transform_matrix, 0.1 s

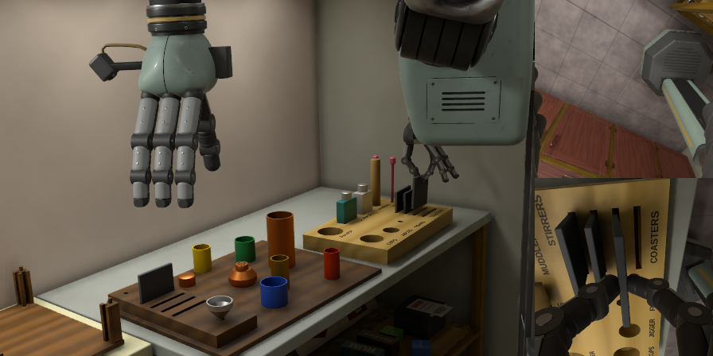R 131 -733 143, -3 10 -99, -92 38 7, 1, tips 0 -11 144, 23 87 141, 0 8 146, -23 78 145. L 334 448 433, 0 0 -100, 0 -100 0, 126, tips 0 76 145, 23 -74 147, 0 -74 147, -23 -74 147. Base. Camera 70 1122 599, 25 -94 -24, -97 -24 -5
right matrix: -0.386 -0.922 -0.030 0.131 -0.919 0.381 0.098 -0.733 -0.079 0.066 -0.995 0.143; gripper: 0.001; thumb: 0.000 -0.011 0.144; index: 0.023 0.087 0.141; middle: 0.000 0.008 0.146; ring: -0.023 0.078 0.145
left matrix: 1.000 0.000 -0.002 0.334 0.000 -1.000 0.000 0.448 -0.002 0.000 -1.000 0.433; gripper: 0.126; thumb: 0.000 0.076 0.145; index: 0.023 -0.074 0.147; middle: 0.000 -0.074 0.147; ring: -0.023 -0.074 0.147
base: 0.000 0.000 0.000

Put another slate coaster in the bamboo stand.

right matrix: -0.387 -0.920 -0.055 0.130 -0.919 0.380 0.106 -0.733 -0.077 0.091 -0.993 0.140; gripper: 0.000; thumb: 0.000 0.003 0.138; index: 0.023 0.089 0.140; middle: 0.000 -0.013 0.135
left matrix: 1.000 0.000 -0.001 0.333 0.000 -1.000 -0.001 0.448 -0.001 0.001 -1.000 0.433
